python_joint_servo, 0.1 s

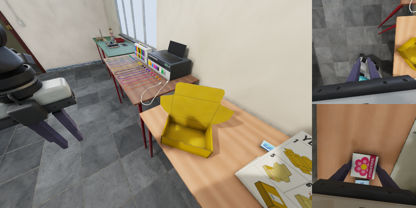R joints 86 86 -119 56 -70 63 -69, 300 -717 20, 0 0 -100, -58 82 0, 90. L joints 124 66 -96 133 -62 99 -72, 295 249 302, 0 0 -100, 63 -77 0, 26. Torso joints 400. Base. Camera 153 3 575, 74 3 -67, 4 -100 0
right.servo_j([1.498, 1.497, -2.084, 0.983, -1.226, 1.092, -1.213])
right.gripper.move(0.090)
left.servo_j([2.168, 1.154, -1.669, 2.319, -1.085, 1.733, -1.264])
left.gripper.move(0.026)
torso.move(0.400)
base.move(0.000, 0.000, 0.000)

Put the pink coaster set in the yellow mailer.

right.servo_j([1.554, 1.539, -2.039, 1.035, -1.311, 1.159, -1.173])
right.gripper.move(0.080)
left.servo_j([2.168, 1.157, -1.668, 2.320, -1.085, 1.733, -1.265])
